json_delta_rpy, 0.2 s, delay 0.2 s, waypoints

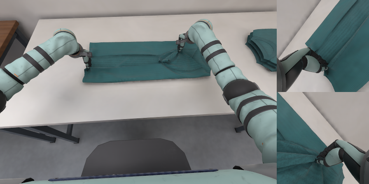R 659 -262 839, -3 0 -100, 100 1 -3, 0, tips 13 31 105, 18 40 105, 3 37 104. L 561 224 835, -27 2 -96, -96 7 27, 0, tips 11 -36 105, 18 -41 105, 3 -40 105. Base. Head -3 56. Camera 116 -3 1372, 47 -3 -88, -5 -100 1

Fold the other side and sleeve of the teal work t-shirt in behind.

{"right": {"position": {"x": 3.0, "y": -0.1, "z": -4.5}, "rotation": {"roll": 0.1, "pitch": 2.1, "yaw": 0.0}, "thumb": {"thumb_x": 3.6, "thumb_y": 30.9, "thumb_z": -15.7}, "index": {"index_x": -3.0, "index_y": -19.9, "index_z": -10.5}, "middle": {"middle_x": 1.5, "middle_y": -7.3, "middle_z": -4.5}}, "left": {"position": {"x": 12.1, "y": -2.6, "z": -0.5}, "rotation": {"roll": 0.0, "pitch": 1.5, "yaw": -0.1}, "thumb": {"thumb_x": 5.4, "thumb_y": -30.1, "thumb_z": -16.8}, "index": {"index_x": -3.5, "index_y": 21.1, "index_z": -11.7}, "middle": {"middle_x": 1.5, "middle_y": 8.8, "middle_z": -5.1}}, "base": {"forward": 0.6, "left": 0.0, "turn_left": 0.0}}
